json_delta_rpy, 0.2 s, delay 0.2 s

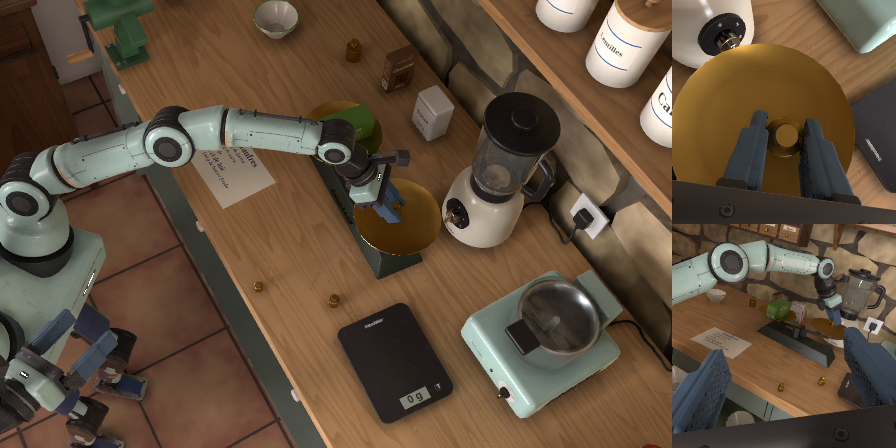R 257 -125 361, 34 94 -7, 87 -29 40, 94. L 674 331 194, 60 0 -80, 1 -100 0, 29. Camera 661 -454 1470, -6 49 -87, 97 25 7

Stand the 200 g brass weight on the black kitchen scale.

{"left": {"position": {"x": -0.7, "y": -30.6, "z": 3.4}, "rotation": {"roll": 0.0, "pitch": 0.0, "yaw": -1.6}, "grip": 0.20}}
